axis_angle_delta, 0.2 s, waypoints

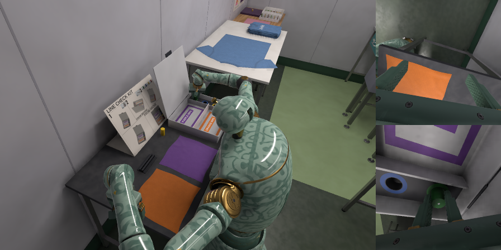R 501 -623 848, 13 -24 -96, 89 45 1, 23. L 437 342 957, -2 0 -100, 100 0 -2, 110. Base. Camera 124 668 1765, 23 -71 -66, -93 -36 6

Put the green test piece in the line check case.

right position: 0.1 0.0 -0.4; rotation: 0.62 0.78 0.00 0.8; gripper: 3.8
left position: 0.0 0.0 0.0
base: 0.0 0.0 0.0
